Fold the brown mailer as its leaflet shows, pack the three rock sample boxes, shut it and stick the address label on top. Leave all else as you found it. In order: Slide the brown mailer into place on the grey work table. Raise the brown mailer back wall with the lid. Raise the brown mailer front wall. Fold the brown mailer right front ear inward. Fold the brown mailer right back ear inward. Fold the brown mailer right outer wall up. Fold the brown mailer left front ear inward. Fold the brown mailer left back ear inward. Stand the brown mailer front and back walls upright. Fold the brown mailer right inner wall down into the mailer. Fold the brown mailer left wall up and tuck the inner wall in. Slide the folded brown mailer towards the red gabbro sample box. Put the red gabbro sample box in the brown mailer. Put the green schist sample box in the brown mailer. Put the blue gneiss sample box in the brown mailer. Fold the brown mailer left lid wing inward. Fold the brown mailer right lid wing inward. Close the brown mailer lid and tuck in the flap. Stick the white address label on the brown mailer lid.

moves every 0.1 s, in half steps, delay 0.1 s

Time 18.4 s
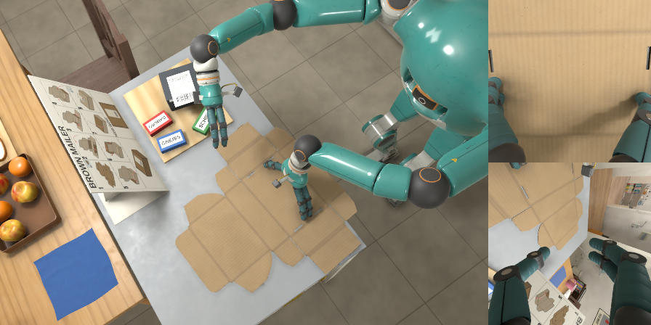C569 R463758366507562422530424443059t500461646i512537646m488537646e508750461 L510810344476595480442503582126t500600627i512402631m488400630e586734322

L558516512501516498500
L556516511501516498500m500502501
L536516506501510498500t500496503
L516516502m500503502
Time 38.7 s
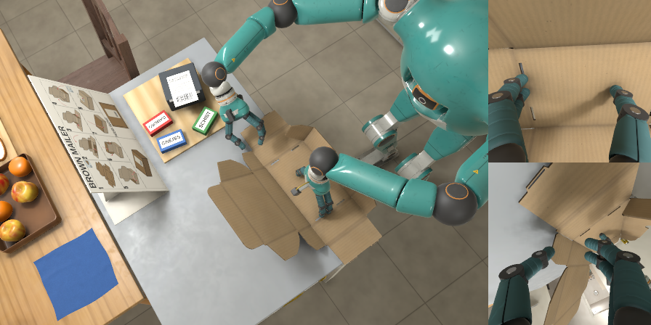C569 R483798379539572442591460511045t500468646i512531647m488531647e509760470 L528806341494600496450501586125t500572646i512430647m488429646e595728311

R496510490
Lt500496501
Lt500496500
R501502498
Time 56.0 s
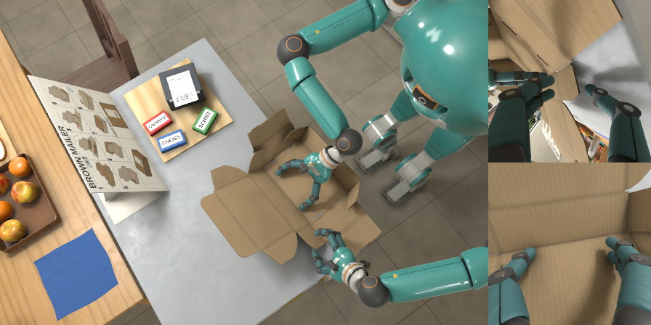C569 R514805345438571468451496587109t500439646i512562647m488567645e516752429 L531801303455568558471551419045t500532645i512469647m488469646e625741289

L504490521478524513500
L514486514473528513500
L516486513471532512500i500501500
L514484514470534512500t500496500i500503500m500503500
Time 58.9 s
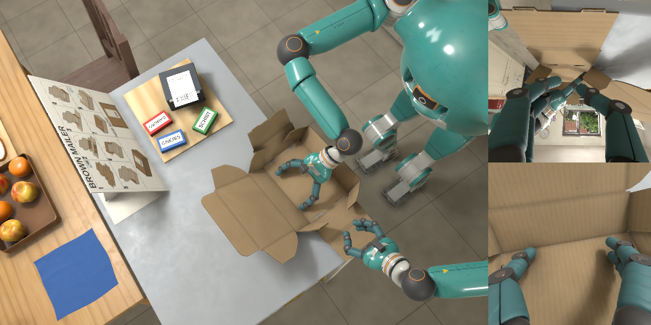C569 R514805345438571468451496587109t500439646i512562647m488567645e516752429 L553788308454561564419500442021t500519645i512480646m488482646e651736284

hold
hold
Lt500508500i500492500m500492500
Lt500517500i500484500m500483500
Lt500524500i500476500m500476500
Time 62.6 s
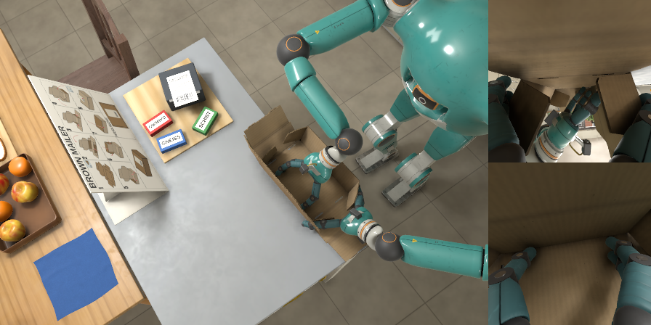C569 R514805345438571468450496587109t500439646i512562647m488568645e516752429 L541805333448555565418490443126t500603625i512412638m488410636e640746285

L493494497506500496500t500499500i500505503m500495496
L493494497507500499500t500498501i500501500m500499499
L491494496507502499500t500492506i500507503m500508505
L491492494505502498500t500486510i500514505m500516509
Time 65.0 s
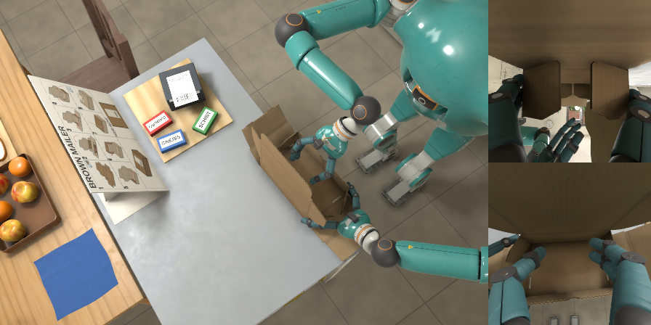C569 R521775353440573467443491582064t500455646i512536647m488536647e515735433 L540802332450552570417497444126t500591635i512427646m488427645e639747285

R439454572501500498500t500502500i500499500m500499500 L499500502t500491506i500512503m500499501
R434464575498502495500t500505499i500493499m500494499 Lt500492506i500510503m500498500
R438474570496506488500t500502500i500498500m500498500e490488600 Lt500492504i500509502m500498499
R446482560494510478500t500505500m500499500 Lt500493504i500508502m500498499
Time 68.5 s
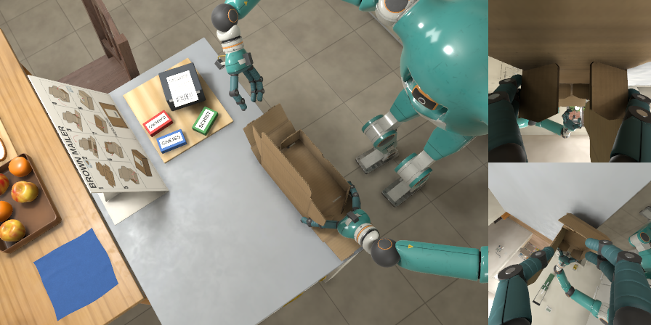C569 R485767398523570432555548568045t500468646i512530646m488530646e516741496 L540802332450552570417497444126t500591636i512425645m488421644e639747285

R510468442533534481500t500505500i500495500m500497500 Li500507503
R510468444535536482500t500505500i500495500 Lt500495503
R510468444535536484500t500504499i500497500m500496500
R511474446532532485500t500502500m500499500
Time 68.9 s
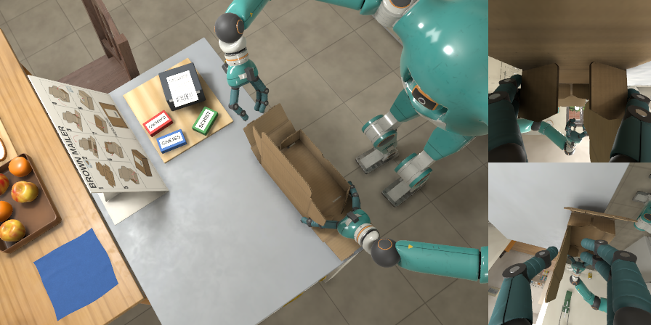C569 R487760386518583447576523561033t500474646i512525646m488524646e511735479 L540802332450552570417497444126t500590636i512424645m488420644e639747285

R509484452527528485500t500504499i500497500m500497500 Li500507502
R506500464520522488500t500501500i500498500
R503518475514514493500t500504499i500497499m500497499
R501534487508508497500t500511497i500492498m500491498
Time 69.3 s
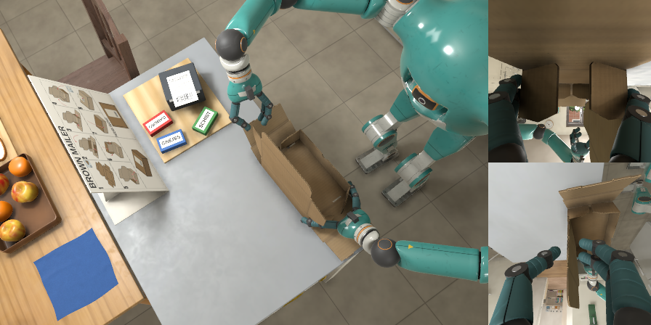C569 R489757376517590461589503546026t500478645i512522646m488521646e510729462 L540802332450552570417497444126t500590636i512424644m488420644e639747285

R500544496t500501500i500499500m500499500
R499550502t500505499i500495499m500495499
R499550502t500497502i500502501m500502501
R500532500t500505499i500496499m500496499
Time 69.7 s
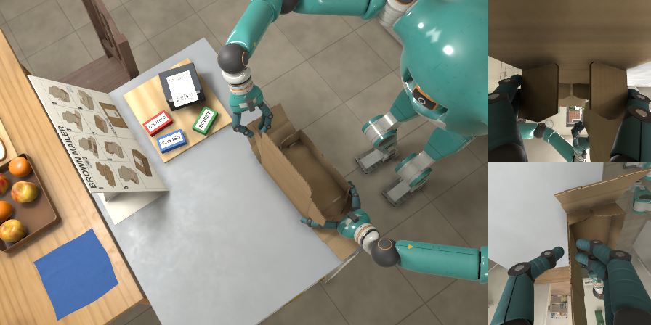C569 R489766374517591463590500543017t500483644i512518645m488516645e509733461 L540802332450552570417497444126t500590636i512424644m488420644e639747285

Rt500501501i500498501m500498501
Rt500502501
R500500500t500502501i500498501m500498501
Rt500503501i500496501m500496501
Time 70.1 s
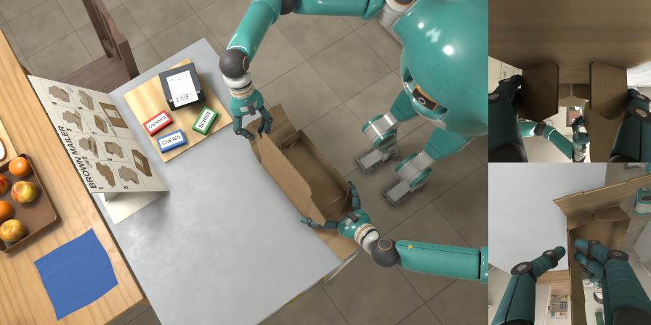C569 R489770375517591463590500543012t500485645i512515646m488514646e509735462 L540802332450552570417497444126t500590636i512424644m488420644e639747285

Rt500504500i500496500
Rt500504500i500495500m500495500
Rt500505500i500495500m500494500
Rt500504500i500495500m500494500
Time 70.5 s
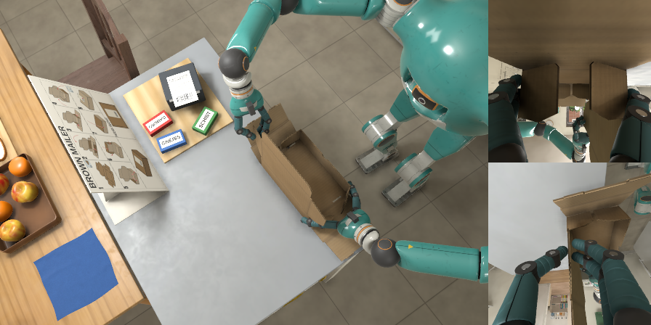C569 R489770375517591463590500543003t500489645i512511647m488509647e509735462 L540802332450552570417497444126t500590636i512424644m488420644e639747285

Rt500499500i500495500
Rt500504498i500497499m500496498
Rt500513494i500492496m500491495
Rt500521489i500488493m500486492
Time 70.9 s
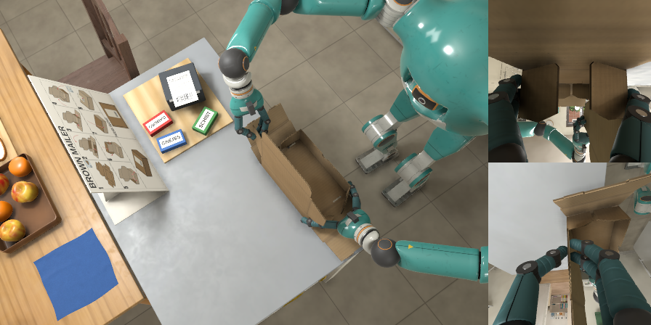C569 R489770375517591463590500543000t500490646i512507647m488506647e509735462 L540802332450552570417497444126t500590636i512424644m488420644e639747285

Rt500521489i500486493m500484492
hold
R500500500500498500500
R495500496500486500500
R490500494500472500500
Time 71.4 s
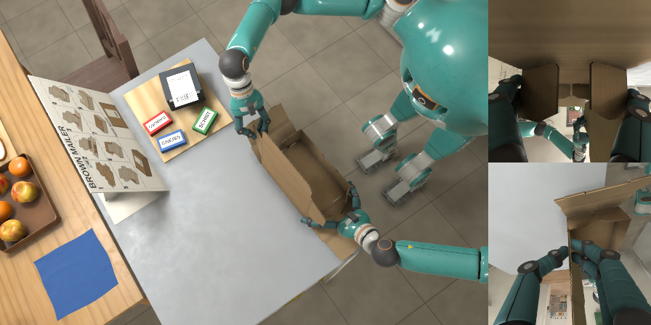C569 R489770375518591464589500545000t500492645i512507646m488506646e509735462 L540802332450552570417497444126t500590636i512424644m488420644e639747285

R490500492500466500500
R490500492500466500500
R494500493500478500500
hold
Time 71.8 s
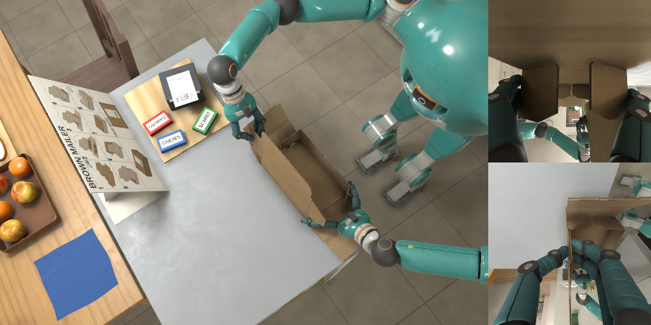C569 R486770373526591469576500565000t500492645i512507646m488506646e510735453 L540802332450552570418497443126t500590636i512424644m488420644e639747285

hold
R496500494500484500500
R491500490500470500500
R490500487500464500500i500484492
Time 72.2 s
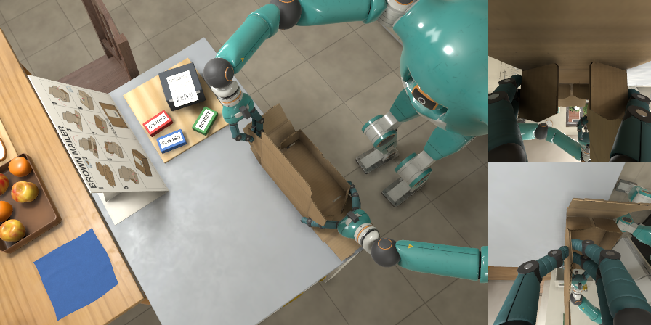C569 R486770372529591472570500571000t500492645i512508646m488506646e510735450 L540802332450552570418497443126t500590636i512424644m488420644e639747285

R492502488499464502500
R493502486499464502500
R494502489500468500500
R500500496500494500500
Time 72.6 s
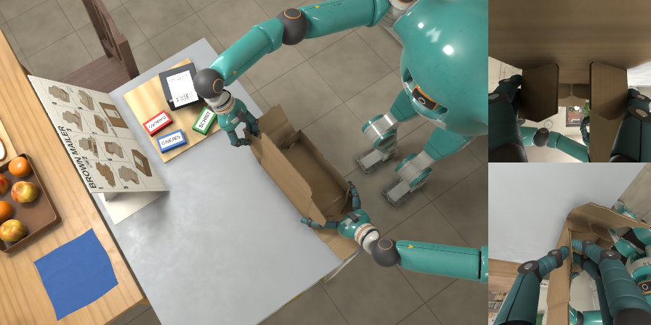C569 R484770370535591480549500587000t500492645i512508646m488506646e514734435 L540802332450552569418497443126t500590636i512424644m488420644e639747285

R506500507500522500500
R509502514500536500500
R510500513500538500500t500516492i500487494m500488494
R509500510498534499500t500506497i500495498m500495498
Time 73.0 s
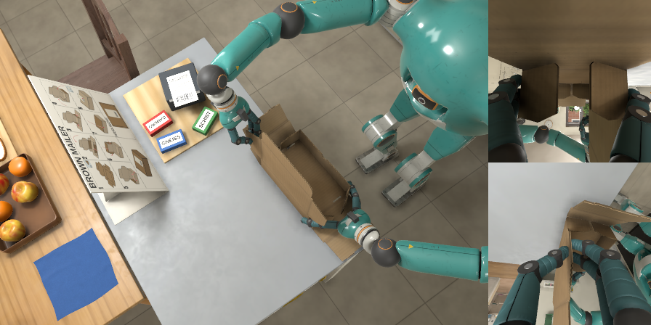C569 R485770372531592475562500578000t500492645i512508646m488506646e512734441 L540802332450552570418497443126t500591636i512424644m488420644e639747285

R508500507498528499500t500499500i500501500m500501500
R504500506500520500500t500498500i500502500m500502500
R503500503501512498500t500497500i500503500m500503500
R502500501500508500500t500496500i500504500m500504500
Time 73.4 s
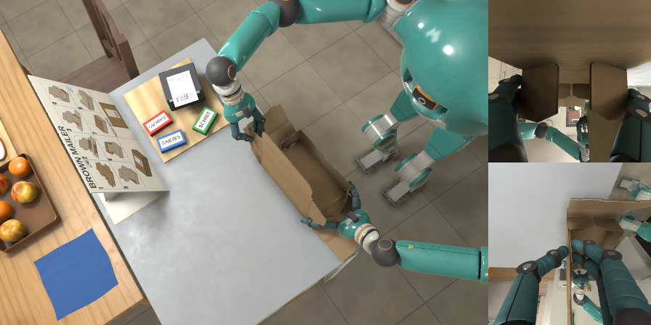C569 R486770373526591469576500565002t500490645i512510646m488508647e510736452 L540802332450552570418497444126t500590636i512424644m488420644e639747285

R500500500500504500500t500490500i500509500m500511500e499494508
R499500502500504500500e502492505
R499498502t500498500i500502500m500503500
R500480511496502500500t500494500i500507500m500507500
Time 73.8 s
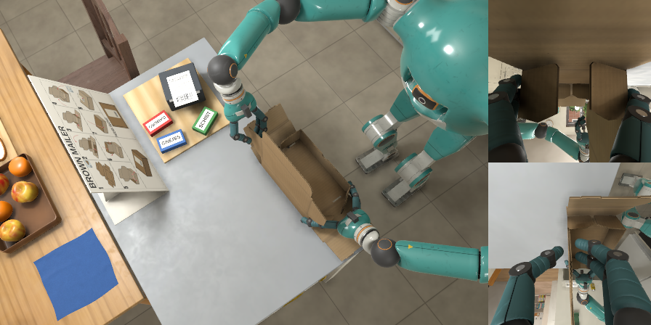C569 R487770373525591468578500562019t500481645i512517646m488517647e510735454 L540802332450552570417497444126t500590636i512424644m488420644e639747285

R497454523488500502500t500496500i500504500m500504500
R496462542480494507500t500488500i500512500m500512500
R493486560470488510500t500487500i500513500m500513500
R488516579461482512500t500490500
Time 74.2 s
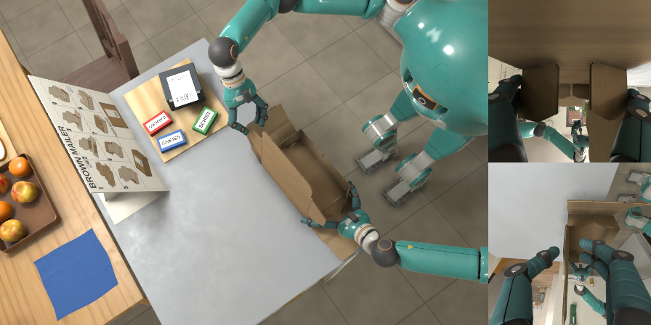C569 R486763379523588459576510564034t500474645i512525647m488525647e509733462 L540802332450552570417497444126t500590636i512424644m488420644e639747285

R484534593454478514500
R484542599449474514500
R486540595451476515500
R490526563468484511500
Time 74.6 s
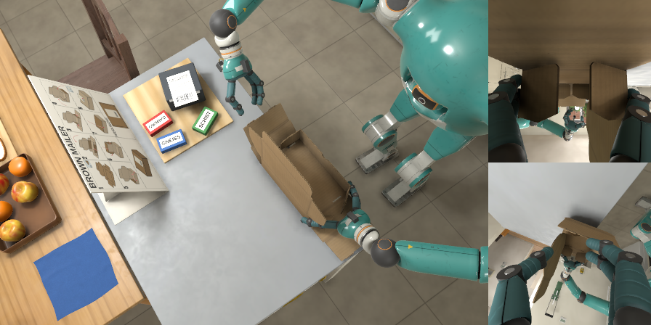C569 R483770399523571434563541566050t500466645i512533647m488533647e514741492 L540802332450552570417497444126t500590636i512424644m488420644e639747285

R496510522
hold
hold
R503540499 Lt500496502i500506502
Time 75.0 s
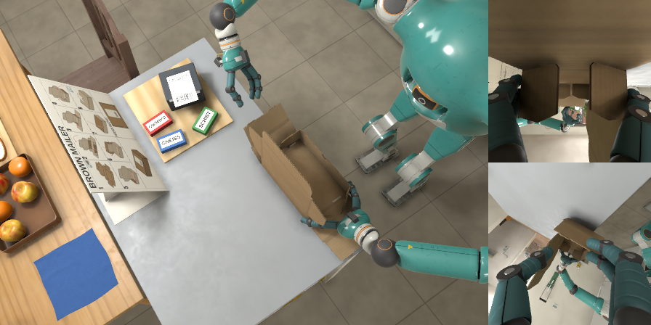C569 R482772404524566429558549565050t500466645i512533647m488533647e518743501 L540802332451552570417497444126t500590636i512424644m488420644e639747285

R506576496 L498500499t500499501i500502501m500500499
R508586490e499520502 Lt500501500i500499500m500499500
R512574486 Lt500502498i500498500m500498499
R517562479 Lm500498499
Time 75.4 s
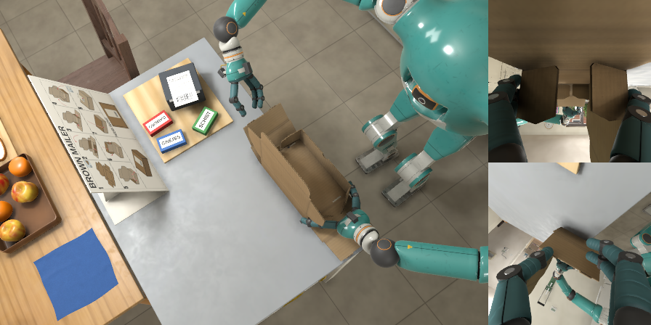C569 R484786403525566429558549565050t500466645i512533646m488533647e518746502 L540802332451552570417497444126t500593635i512422644m488418642e638747285

R519550475 Lt500500499
R513528484 Lt500495503m500504501
R505508493 Lt500491506i500504502m500508504
Lt500487508i500508503m500511505
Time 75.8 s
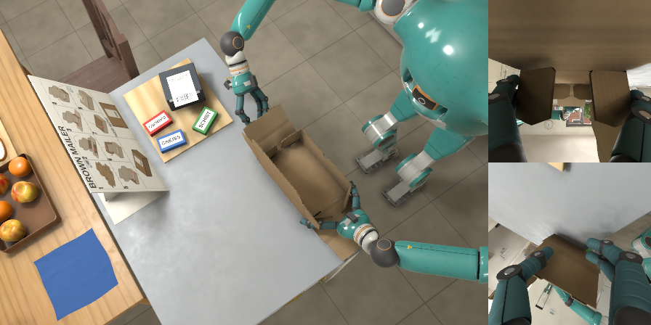C569 R487795399525566429558549565050t500466645i512533646m488533647e517750500 L540802332451552570417497444126t500593634i512420643m488417641e638747285

Lt500483509i500514505m500515506
R500500500 Lt500486507m500512505
Lt500492504i500509503m500507503
L502500501t500494503i500506502m500505502
Lt500496502i500505502m500504501
L502498501t500496502m500502501
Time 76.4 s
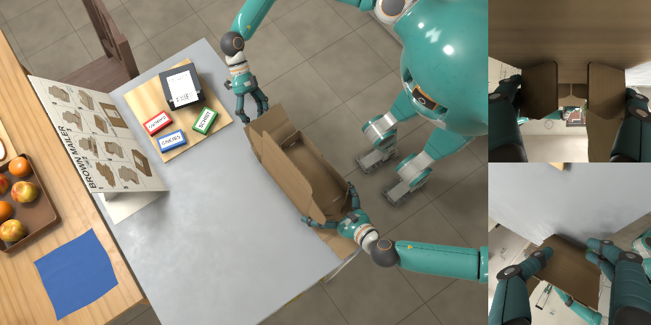C569 R487795399524566429558549565050t500466645i512533646m488533647e517751500 L540802332451552570417497444126t500587638i512423644m488423644e638747285

Lt500497502i500506503
hold
hold
R505486487500498506500 Lt500498501i500503501m500501500
R510472474500494511500 Lt500499500i500500499m500499500
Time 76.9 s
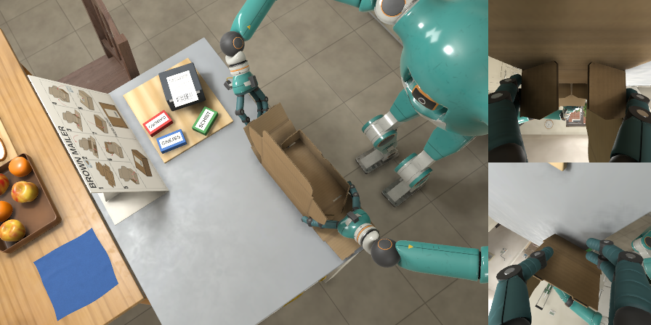C569 R487795399524566429558549565050t500466645i512533646m488533647e517750500 L540802332451552570417497444126t500588637i512423645m488423644e639747285

R517466468501492513500 L500500500t500501499i500498499m500498499
R518470471501492513500 Li500498499
R509482482500496511500
hold
